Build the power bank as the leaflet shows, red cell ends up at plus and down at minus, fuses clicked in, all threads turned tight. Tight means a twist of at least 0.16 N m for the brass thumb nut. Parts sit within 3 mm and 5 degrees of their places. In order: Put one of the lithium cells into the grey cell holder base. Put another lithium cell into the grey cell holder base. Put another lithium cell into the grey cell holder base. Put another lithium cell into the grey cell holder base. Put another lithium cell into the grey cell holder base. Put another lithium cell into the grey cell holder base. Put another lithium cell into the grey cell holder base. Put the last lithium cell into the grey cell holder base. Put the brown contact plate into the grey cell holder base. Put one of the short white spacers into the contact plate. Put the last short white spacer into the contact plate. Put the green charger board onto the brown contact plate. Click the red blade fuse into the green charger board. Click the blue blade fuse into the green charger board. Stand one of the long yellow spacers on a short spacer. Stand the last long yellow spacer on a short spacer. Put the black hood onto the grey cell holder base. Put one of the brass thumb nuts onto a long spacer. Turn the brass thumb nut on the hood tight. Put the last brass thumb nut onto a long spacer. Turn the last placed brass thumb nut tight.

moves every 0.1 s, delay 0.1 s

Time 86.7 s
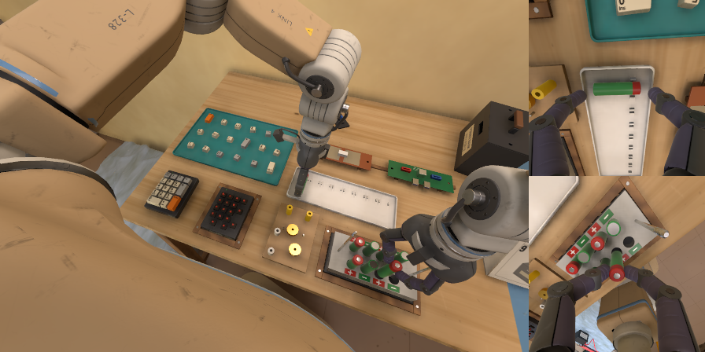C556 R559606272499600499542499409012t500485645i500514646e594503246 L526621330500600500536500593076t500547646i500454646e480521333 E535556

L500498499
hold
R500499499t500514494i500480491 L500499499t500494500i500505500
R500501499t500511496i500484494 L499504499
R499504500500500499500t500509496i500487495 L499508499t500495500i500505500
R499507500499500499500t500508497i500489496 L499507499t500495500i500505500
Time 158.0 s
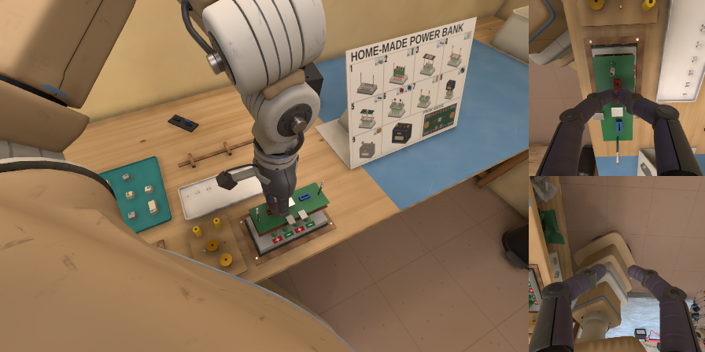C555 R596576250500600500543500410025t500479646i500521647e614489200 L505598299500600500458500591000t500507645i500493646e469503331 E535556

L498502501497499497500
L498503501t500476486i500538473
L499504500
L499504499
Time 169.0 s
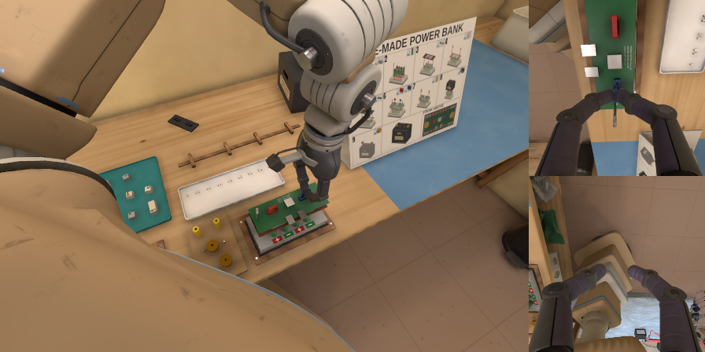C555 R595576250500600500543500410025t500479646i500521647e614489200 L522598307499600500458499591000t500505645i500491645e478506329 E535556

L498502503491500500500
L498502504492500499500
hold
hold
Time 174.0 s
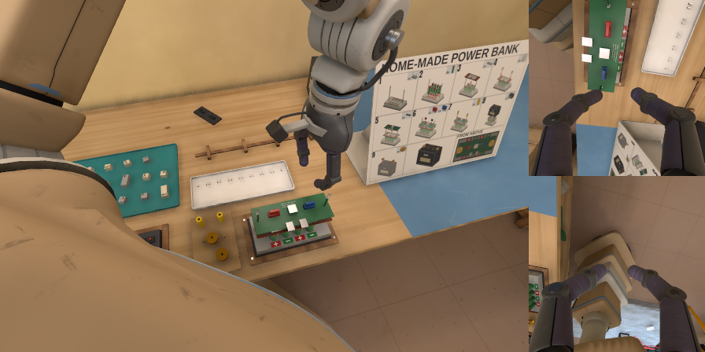C555 R596576250500600500543500410025t500479646i500521647e614490200 L522583308500600500459500591034t500525646i500475647e473497326 E535556

B513484544
B508491526
B504496513
B502494515
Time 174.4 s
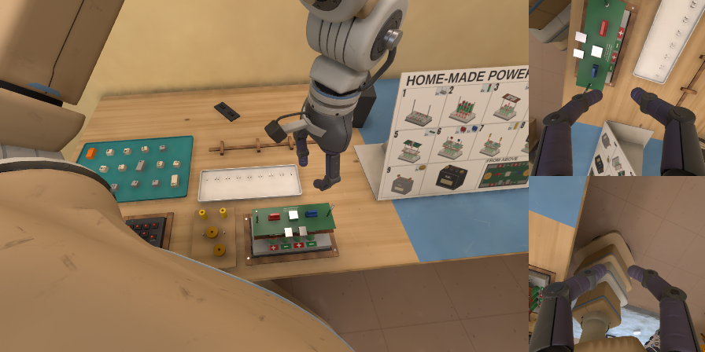C556 R595576250500600500543500410025t500479646i500521647e613489200 L521583308500600500459500591034t500525646i500475647e472497326 E535556

B503487529
B507479546
B509474558
B510471565
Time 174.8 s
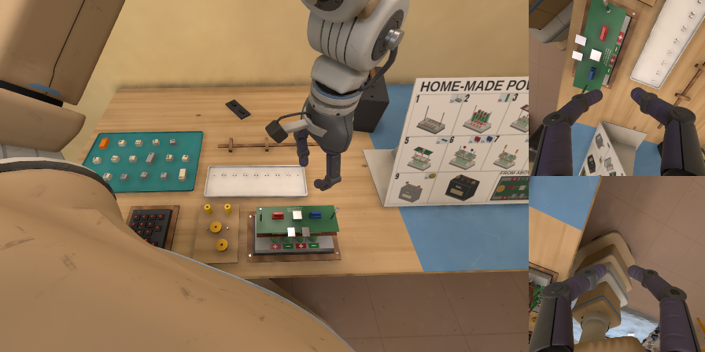C555 R596576250500600500543500410025t500479646i500521647e615490200 L522583308500600500459500591034t500525646i500475647e474497326 E535556

B511470568
B510473563
B509476555
B506482541
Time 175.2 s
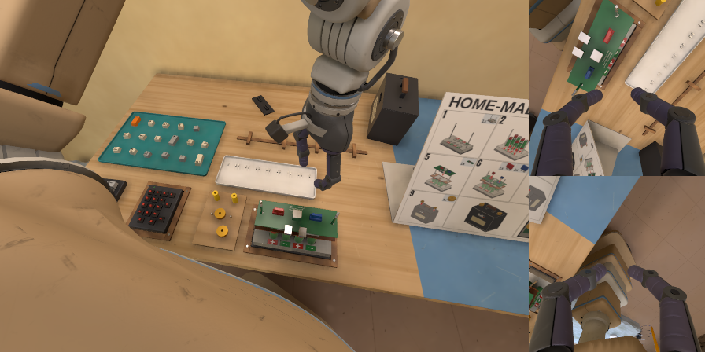C555 R595576250500600500543500410025t500479646i500521647e614490200 L522583308500600500459500591034t500525646i500475647e472497326 E535556

B504489525
B501495512
B500493515
B499486530
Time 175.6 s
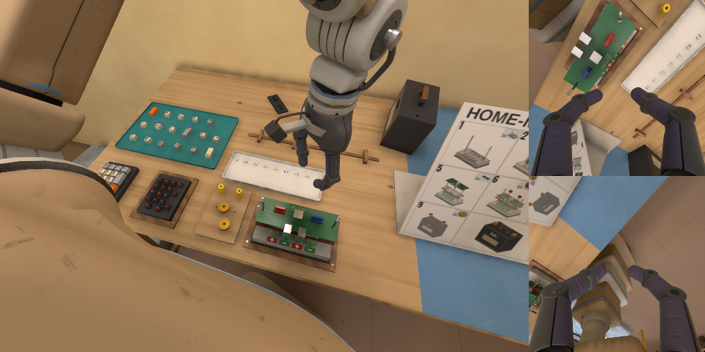C555 R595576250500600500543500410025t500479646i500521647e614489200 L521583308500600500459500591034t500525646i500475647e472497326 E535556

B500478547
B500472559
B500469567
B500468568
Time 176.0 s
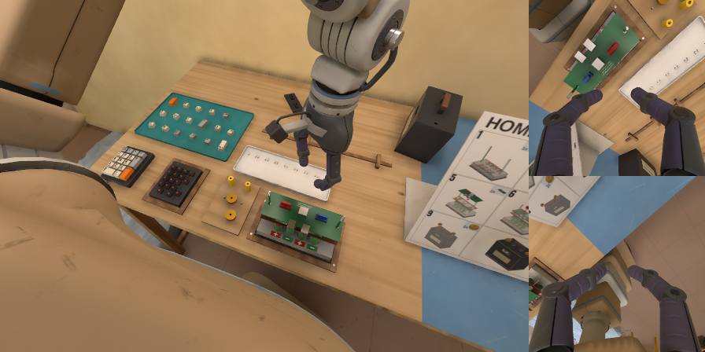C555 R596576250500600500543500410025t500479646i500521647e615490200 L522583308500600500459500591034t500525646i500475647e473497325 E535556

B501470564
B500475553
B500482539
B500490523
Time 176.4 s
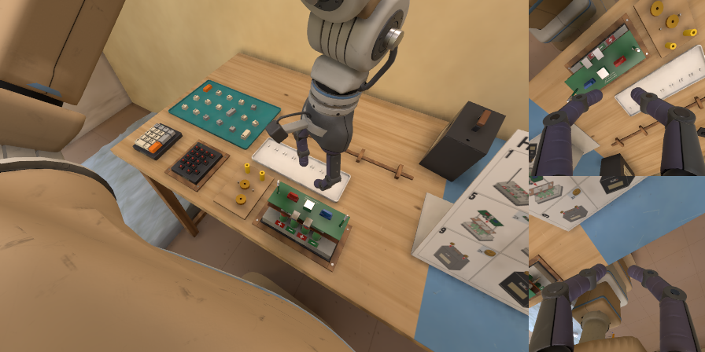C555 R595576250500600500543500410025t500479646i500521647e614490201 L522583308500600500459500591034t500525646i500475647e472497326 E535556

hold
hold
hold
hold
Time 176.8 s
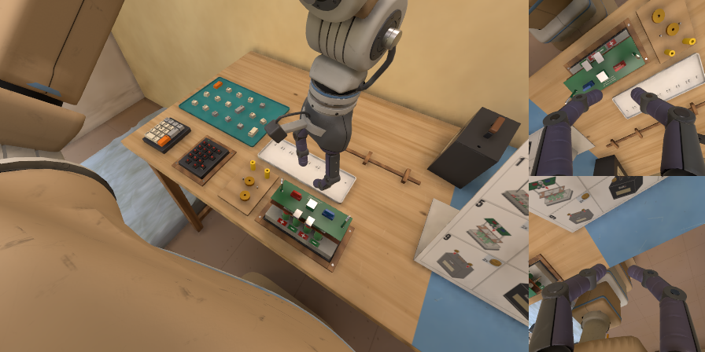C555 R595576250500600500543500410025t500479646i500521647e614489200 L522583308500600500459500591034t500525646i500475647e472497326 E535556

hold
hold
hold
L494501505
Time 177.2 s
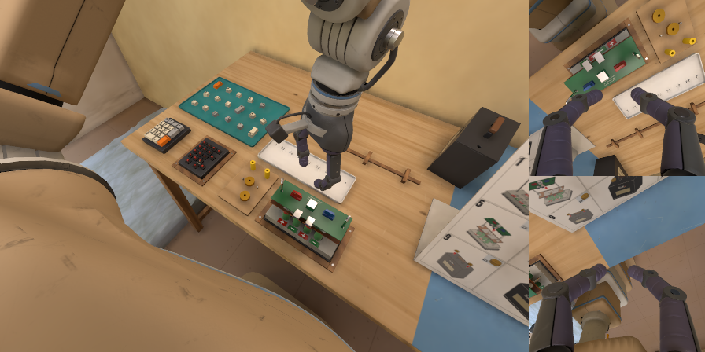C555 R595576250500600500543500410025t500479646i500521647e614490200 L522583308500600500459500591034t500525646i500475647e473497326 E535556

L488503512500499500500
L478507523500498500500
L470511533500497500500
L463517542500496500500
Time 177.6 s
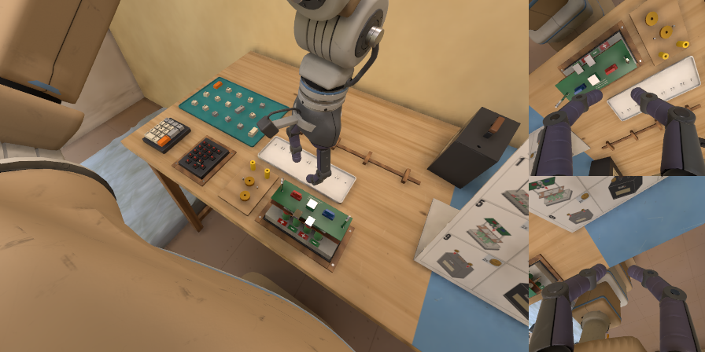C555 R595576250500600500543500410025t500479646i500521647e614490200 L518585313500600500458500591034t500525646i500475647e468498329 E535556

L460524546500496500500
L460534545501496500500e462523519
L462543542501496500500e468527516
L471546532501497500500e480529513
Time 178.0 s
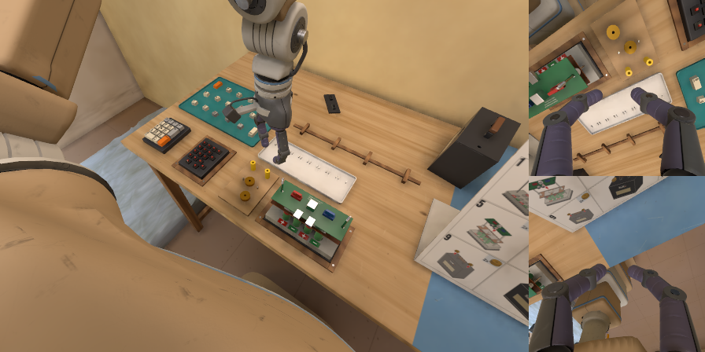C556 R596576250500600500543500410025t500479646i500521647e615490200 L502595331500600500453500588034t500525646i500475647e452506337 E535556

L479544523501498500500
L489531512
L496518504
L499507500
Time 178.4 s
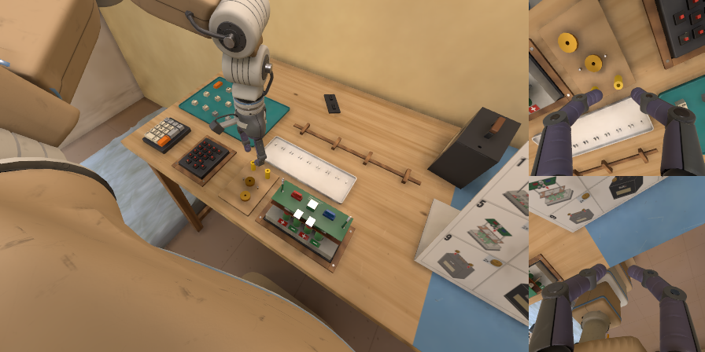C556 R596576250500600500543500410025t500479646i500521647e615489200 L493613342500600500450500587034t500525646i500475647e445517342 E535556

L500501499
hold
hold
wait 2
L500498498
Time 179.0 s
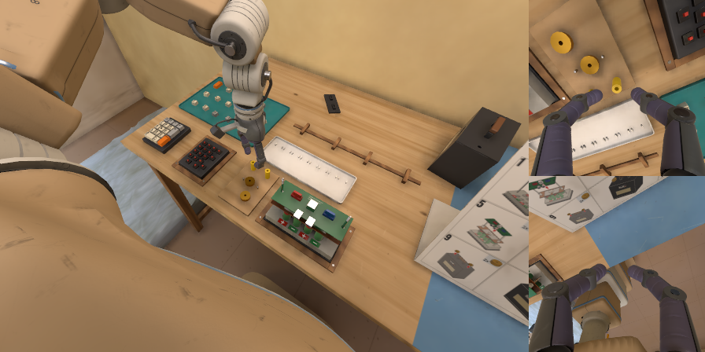C556 R596576250500600500543500410025t500479646i500521647e614489200 L493615342500600500450500586034t500525646i500475647e446519342 E535556

L501498498
hold
hold
hold
L499502500t500494500i500506500
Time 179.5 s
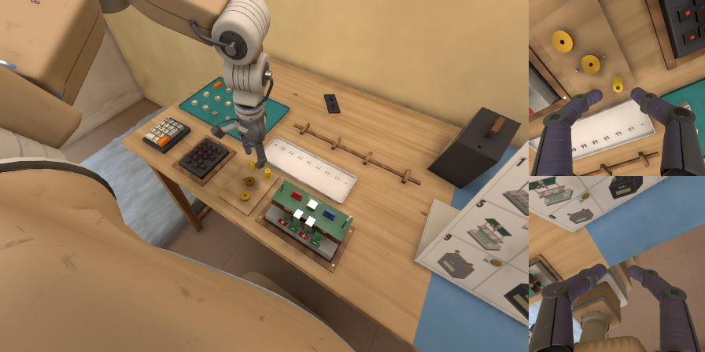C556 R596576250500600500543500410025t500479646i500521647e614489200 L493615342500600500450500586034t500525646i500475647e446519342 E535556

L498505500500499500500
L498509500t500494500i500506500
L499512500t500494500i500506500
L500511499t500494500i500506500
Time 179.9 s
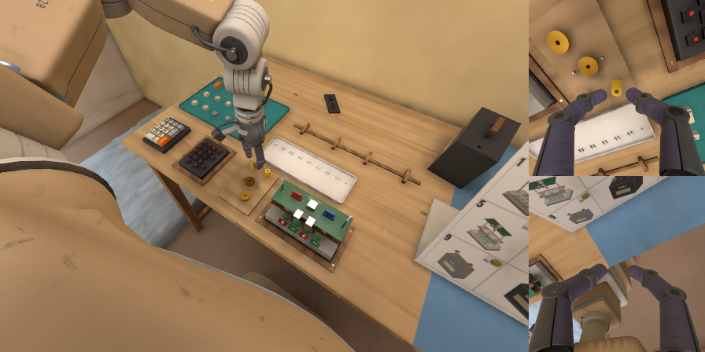C556 R596576250500600500543500410025t500479646i500521647e614489200 L493618342500600500449500586021t500519646i500481647e446520342 E535556

L500507499t500494500i500506500
L499503499t500494500i500506500
Lt500494500i500506500
Lt500496498i500506497
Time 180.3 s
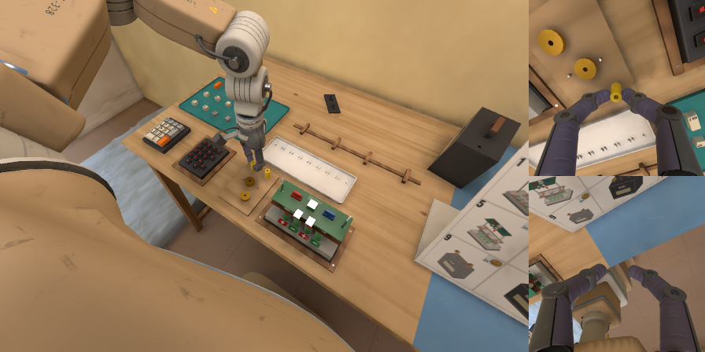C556 R596576250500600500543500410025t500479646i500521647e614489200 L493621342500600500449500586010t500512647i500486648e447523343 E535556

Lt500492496i500513494
Lt500488493i500520490
Lt500487494
L500497499t500487494i500520491
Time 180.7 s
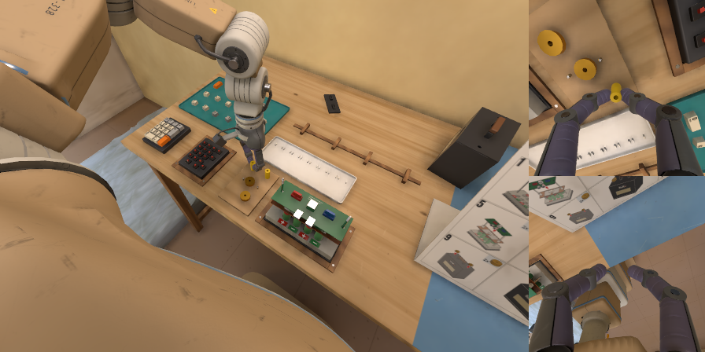C556 R596576250500600500543500410025t500479646i500521647e614490200 L493621342500600500449500586007t500511646i500487647e447523343 E535556

L500489499
L501477497500501500500
L505458490500506500500e500472493
L510443480500513500500
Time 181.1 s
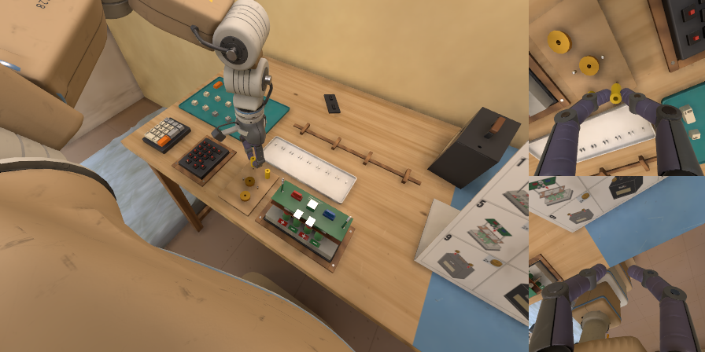C556 R596576250500600500543500410025t500479646i500521647e614489200 L493615341500600500450500587007t500511646i500487647e446520342 E535556

L518441466500522500500
L524446454500529500500
L527456449500532501500
L527465449499532501500
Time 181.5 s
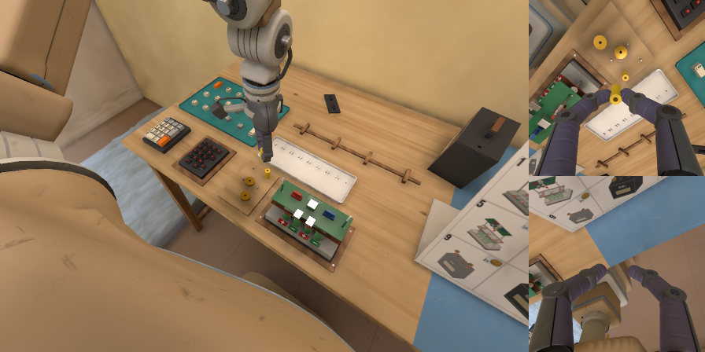C556 R596576250500600500543500410025t500479646i500521647e614489200 L501592327501600501482499598007t500511646i500487647e450505337 E535556

L521476459499526501500e526479482
L514484471499519500500
L507493484499511500500
L502499494
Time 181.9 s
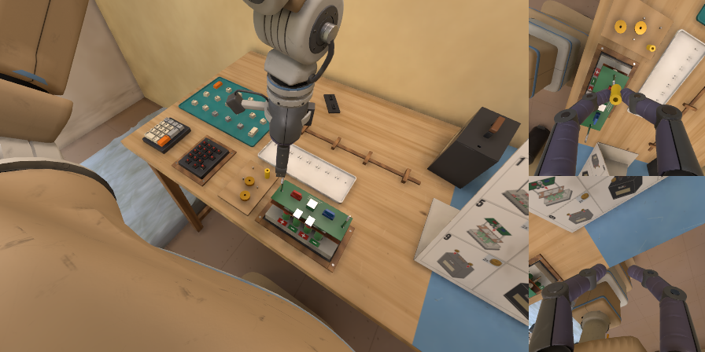C555 R596576250500600500543500410025t500479646i500521647e614489200 L509583312500600501515499599007t500511646i500487647e460495330 E535556

L499501499
hold
hold
hold
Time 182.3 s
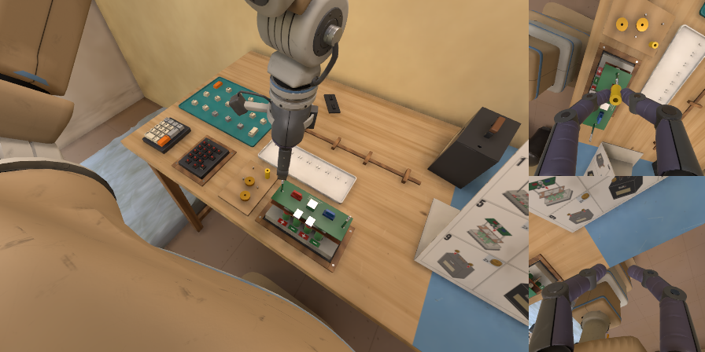C555 R596576250500600500543500410025t500479646i500521647e614489200 L510584312500600500517500599007t500511646i500487647e461495329 E535556

L499499499
hold
L498500499
hold
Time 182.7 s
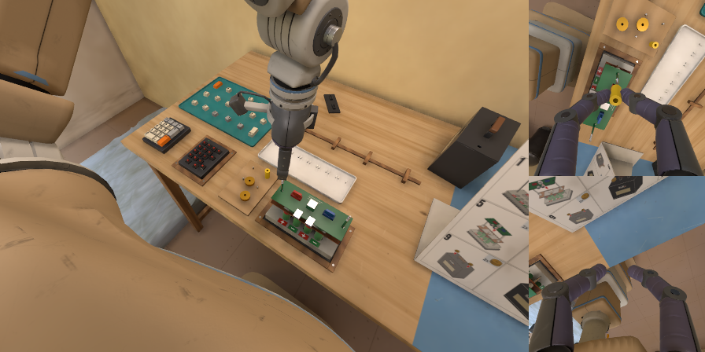C555 R596576250500600500543500410025t500479646i500521647e614489200 L510584312500600500517500599007t500511646i500487647e461496329 E535556

hold
hold
L499503501
L500507502499500499500
L500508501
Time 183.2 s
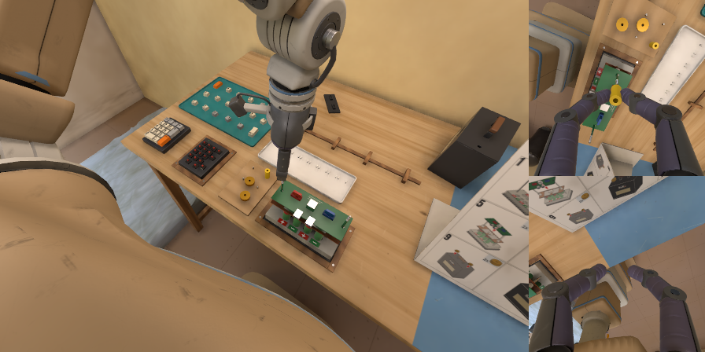C555 R596576250500600500543500410025t500479646i500521647e614489200 L510585312500600500517500599007t500511646i500487647e461496330 E535556

L499507500499500500500
L499504499
L499501499
hold
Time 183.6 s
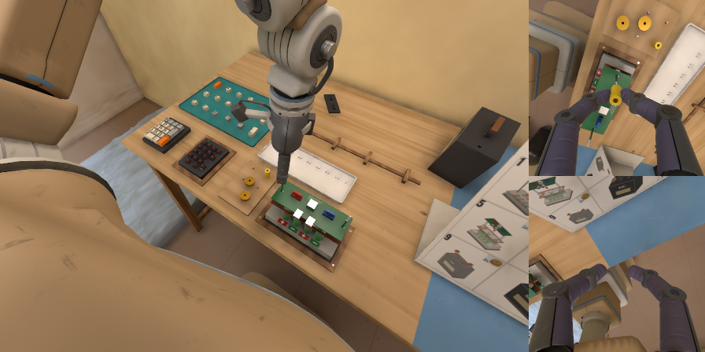C555 R596576250500600500543500410025t500479646i500521647e614489200 L510588312500600499517501599007t500511646i500487647e462498331 E535556

hold
L499501500
L499503500
L499504500
L499504499
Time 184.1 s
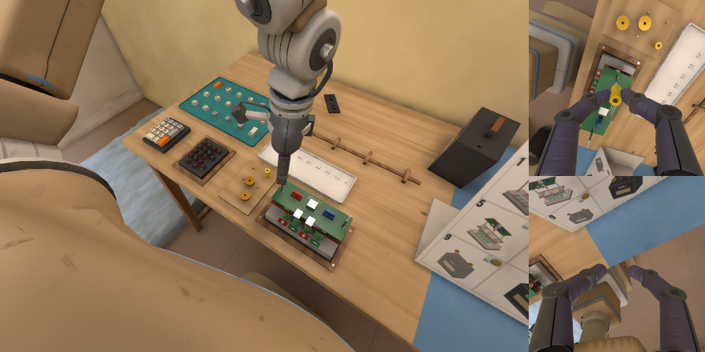C555 R596576250500600500543500410025t500479646i500521647e614489200 L510589312500600499517501599007t500511646i500487647e462499331 E535556

L499502499
hold
hold
L499501499
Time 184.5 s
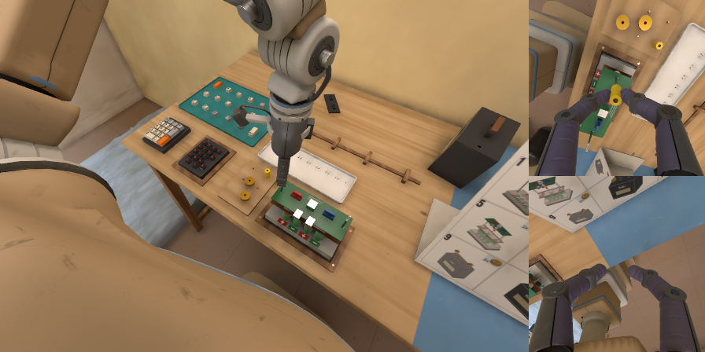C555 R596576250500600500543500410025t500479646i500521647e614489200 L510590312500600499517501599007t500511646i500487647e463500332 E535556

L499505499
L499511499
L499516500
L499518500
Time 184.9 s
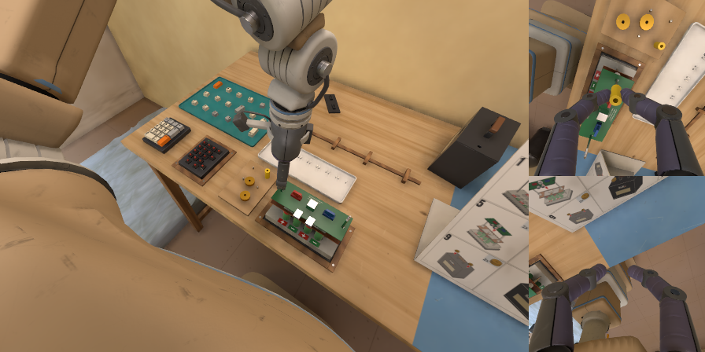C555 R596576250500600500543500410025t500479646i500521647e614489200 L510594312500600499517501599007t500511646i500487647e464502332 E535556

L499517499
L498512499
L498507499
L499503499
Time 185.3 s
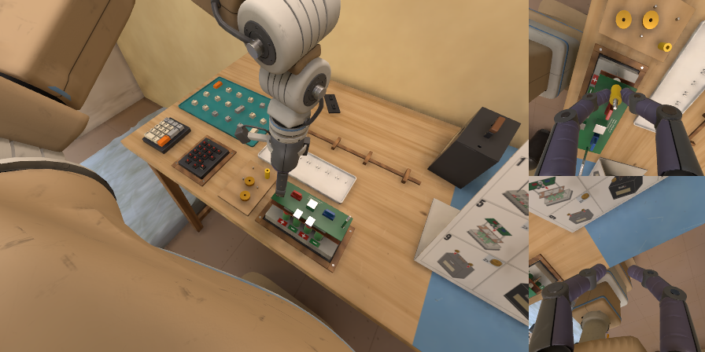C555 R595576250500600500543500410025t500479646i500521647e614489200 L510600312500600499517501599007t500511646i500487647e466506334 E535556

L499500500
hold
hold
Lt500490496i500516493
L499496499t500497499i500506498
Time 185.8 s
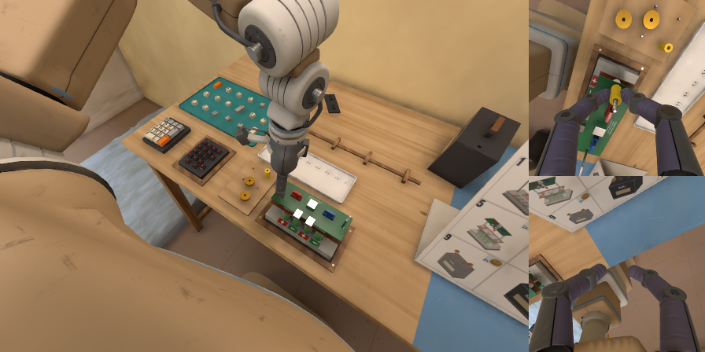C555 R596576250500600500543500410025t500479646i500521647e614489200 L510601312500600499517501599007t500511646i500487647e466507334 E535556

L499489499t500501500i500499500
L498481501500499499500t500503500i500497500
L496471509500496500500t500505500i500495500e485482496
L493467520500491500500t500513499i500488499e479481496
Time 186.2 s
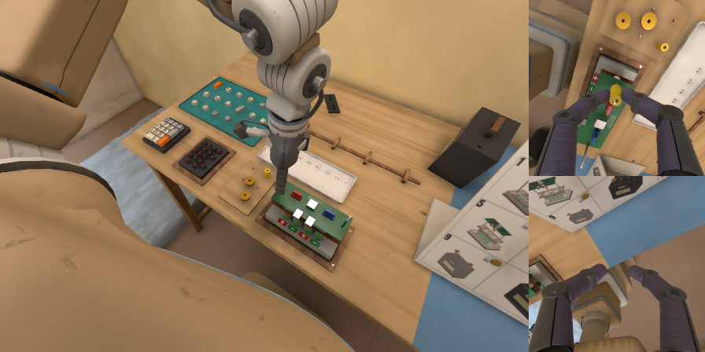C555 R595576250500600500543500410025t500479646i500521647e614489200 L510596313501600499516501599013t500514646i500484647e464505334 E535556

L488485535501485500500t500511500i500488499
L484509546501480500500i500492498
L485530544500481501500i500498499
L487542535501485501500i500502500
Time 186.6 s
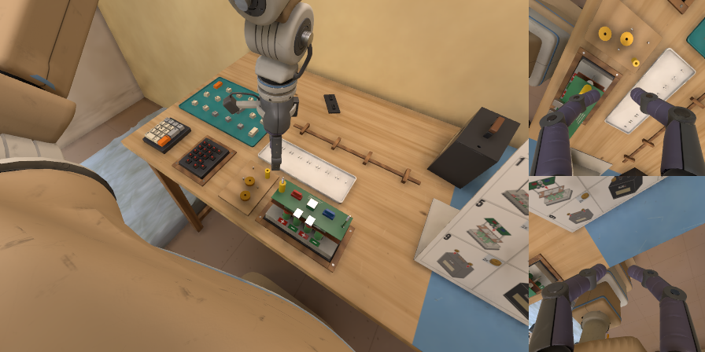C555 R596576250500600500543500410025t500479646i500521647e614490200 L505593328501600499493501600037t500525646i500471646e455503335 E535556

L492545520501491500500i500504501
L496541507
L498531500501499500500e509517504
L500519499e507510502
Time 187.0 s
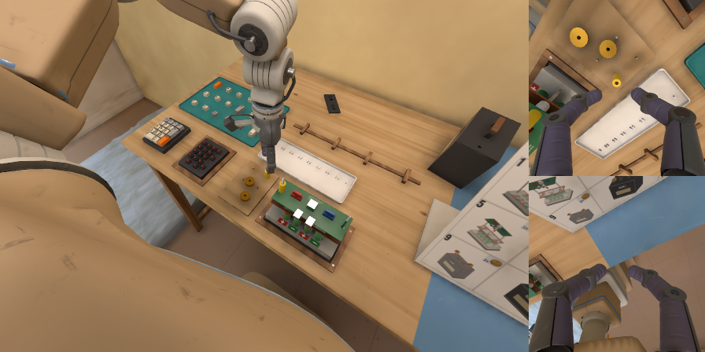C556 R595576250500600500543500410025t500479646i500521647e614489200 L502611335500600499482501598034t500526646i500474647e454515340 E535556

L500508499
hold
hold
L499501499t500495500i500505500
L499505499
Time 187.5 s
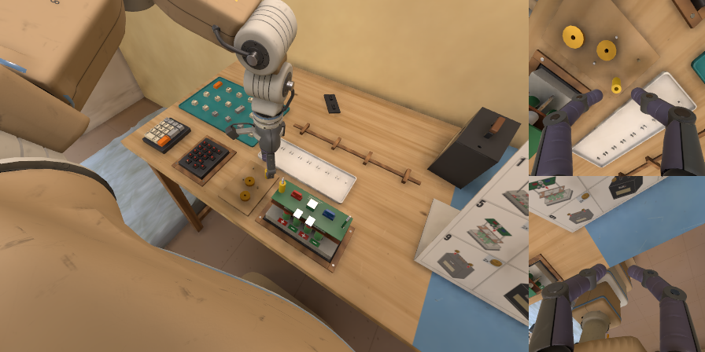C556 R596576250500600500543500410025t500479646i500521647e614489200 L502615336500600500482500598034t500526646i500475647e456517341 E535556

L500510499t500495500i500505500
L500512499t500495500i500505500
L499511499t500495500i500505500
L499507499t500495500i500505500
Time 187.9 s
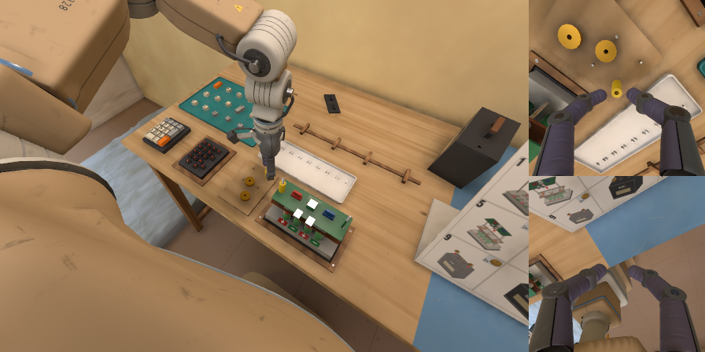C556 R596576250500600500543500410025t500479646i500521647e614489200 L502619335500600500482500598022t500519646i500481647e457520341 E535556

L499503499t500495500i500505500
Lt500495500i500506500
Lt500495500i500506500
Lt500496498i500507497
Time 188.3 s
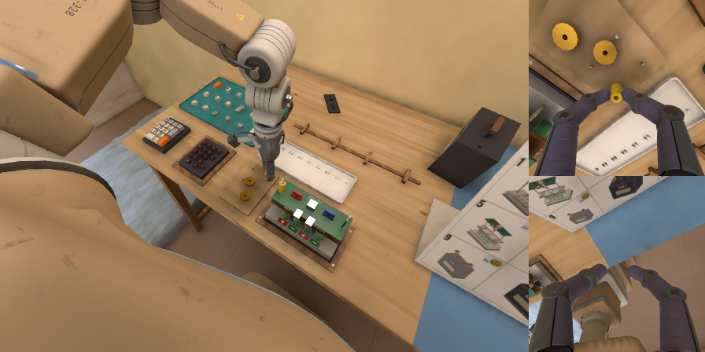C556 R595576250500600500543500410025t500479646i500521647e614489200 L502621335500600500482500598011t500514646i500486647e457522341 E535556

Lt500491495i500514493
Lt500487493i500520490
L499498500i500518491
L499490499t500491497i500513495
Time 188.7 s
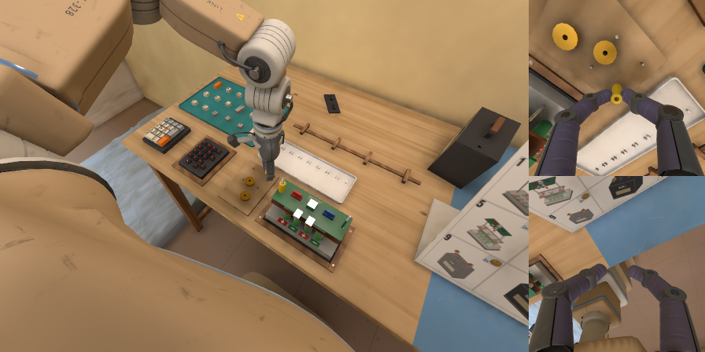C556 R596576250500600500543500410025t500479646i500521647e614489200 L502621335500600500482500598008t500512646i500488646e457522342 E535556

L500479499t500495498i500508497
L501464497
L504451494500502500500
L512444483500506500500t500493498i500509497e505464486
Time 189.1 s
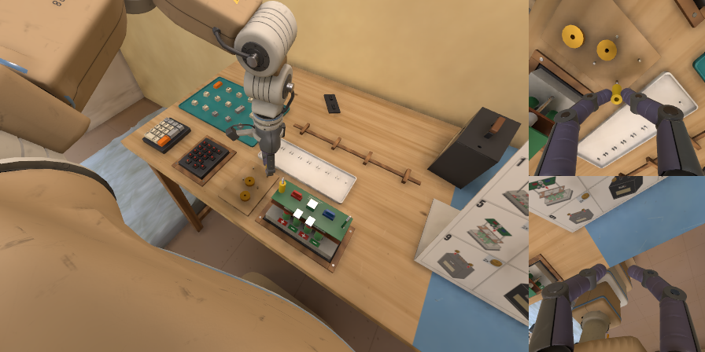C556 R595576250500600500543500410025t500479646i500521647e614489200 L503613335500600500482500598008t500512646i500487646e456517341 E535556

L522445471500510500500t500492497i500511496e517463481
L533456459500513500500t500491496i500513494e531470478
L540470452500516501500t500490496i500516493
L542480448499517501500t500489495i500517492
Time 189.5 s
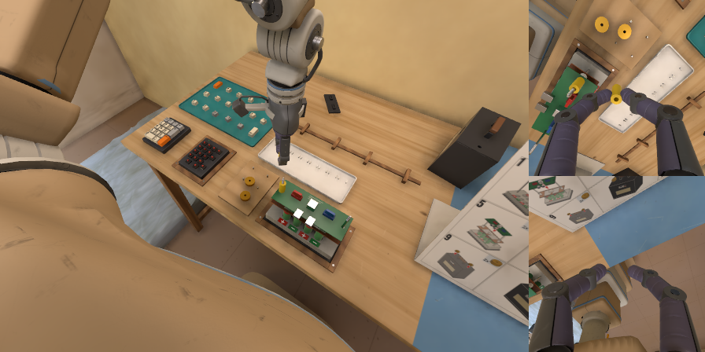C555 R596576250500600500543500410025t500479646i500521647e614489200 L512592325501600501495499600008t500512646i500487646e461502334 E535556

L542485448499517500500t500490496i500515494
L540488450499517499500t500492497i500513495
L538489452500517499500t500493497i500511495
L530491461500513499500t500494498i500509497e531494468
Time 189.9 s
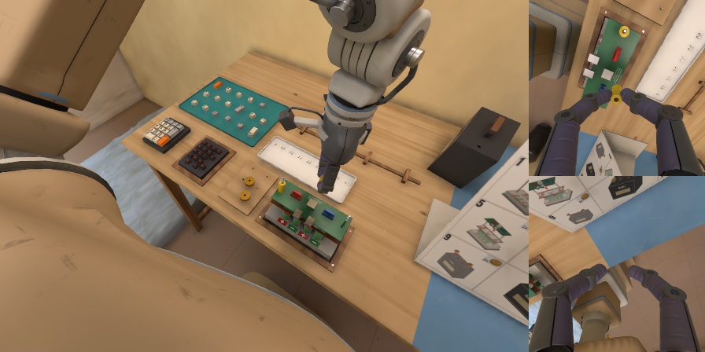C555 R595576250500600500543500410025t500479646i500521647e614489200 L529585304500600500519500598007t500512646i500488646e480498321 E535556

L519494474499508500500
L509498486499505500500t500493497i500511495
L502501496t500495498i500509497
L499502500
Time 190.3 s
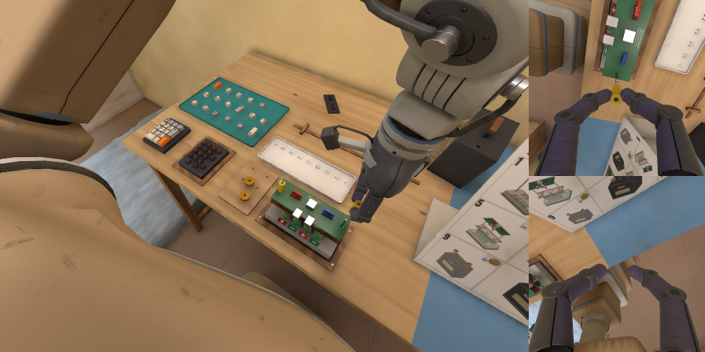C555 R595576250500600500543500410025t500479646i500521647e614490201 L539583292499600500533500594008t500512646i500487646e490496311 E535556

hold
L498499499500500499500
hold
hold
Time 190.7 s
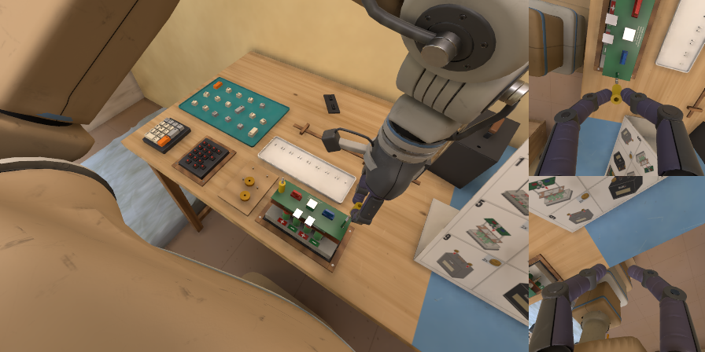C555 R595576250500600500543500410025t500479646i500521647e614490200 L539584291500600500534500594008t500512646i500487647e490497311 E535556

hold
hold
L499499501
L498499501
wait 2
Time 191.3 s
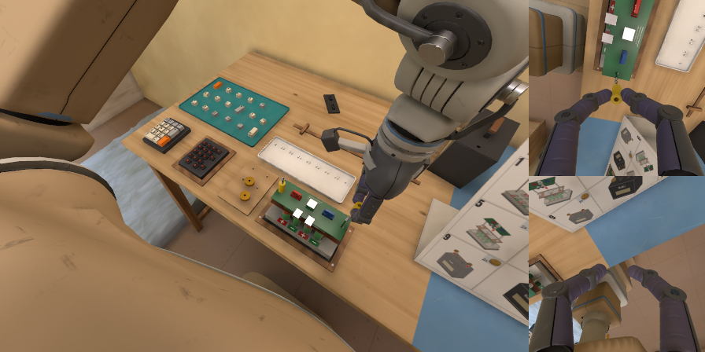C555 R595576250500600500543500410025t500479646i500521647e614490200 L539584292500600500534500594008t500512646i500487647e490497312 E535556

hold
L498501500499500500500
L497504501498500500500
L497505501
L497505500
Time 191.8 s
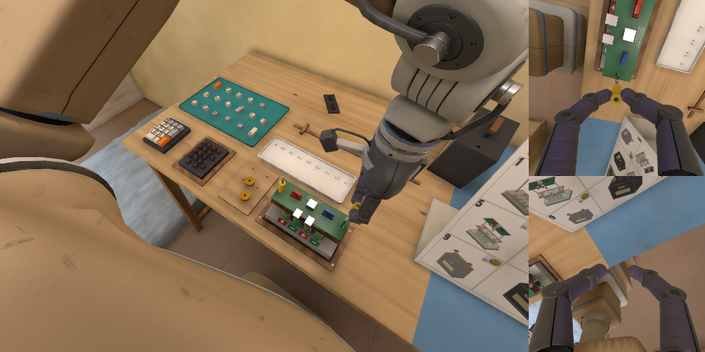C555 R595576250500600500543500410025t500479646i500521647e614490200 L539585292500600499534501594008t500512646i500487647e490498313 E535556

hold
hold
L499499500
hold
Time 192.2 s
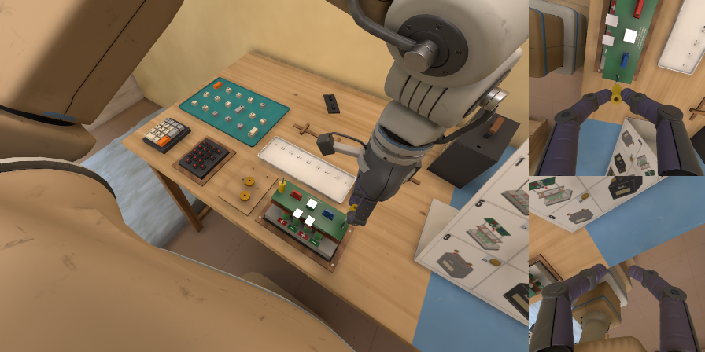C555 R595576250500600500543500410025t500479646i500521647e614490200 L539587292500600498534502594008t500512646i500487647e490499313 E535556

hold
L498501500
L498503500
L498504499
L499504499
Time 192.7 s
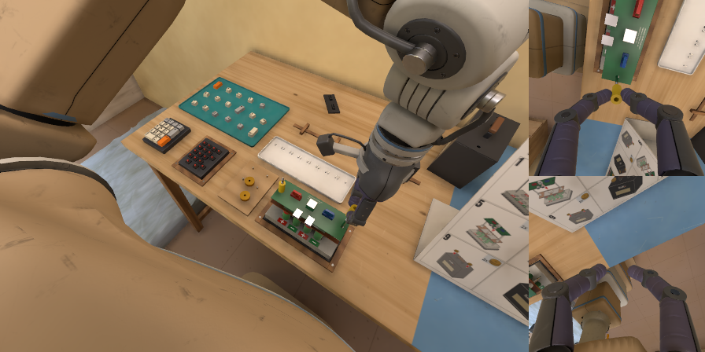C555 R595576250500600500543500410025t500479646i500521647e614490200 L539588292500600498534502594008t500512646i500487647e490499314 E535556

hold
hold
L498499500
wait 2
L498501500
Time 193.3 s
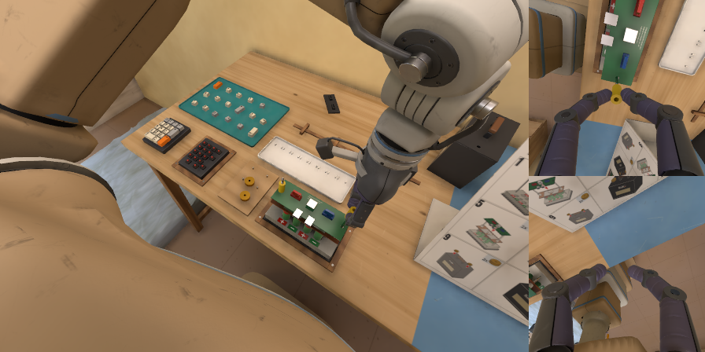C555 R595576250500600500543500410025t500479646i500521647e614490200 L539589292500600498534502594008t500512646i500487647e491500314 E535556

L498505500
L499511499
L499516499
L499518499
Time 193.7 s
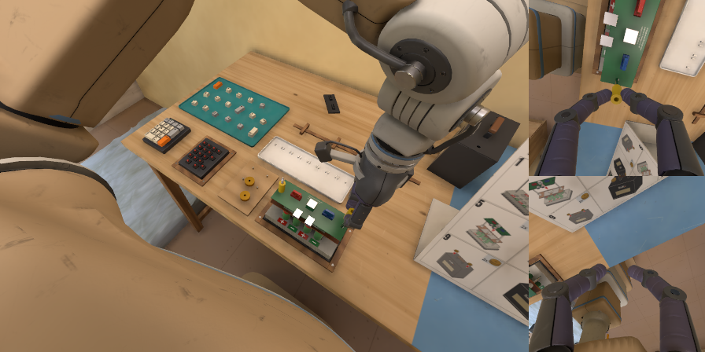C555 R595576250500600500543500410025t500479646i500521647e614490200 L539592292500600498534502594008t500512646i500487647e492502314 E535556

L498517500
L498513500
L498507499
L499503499
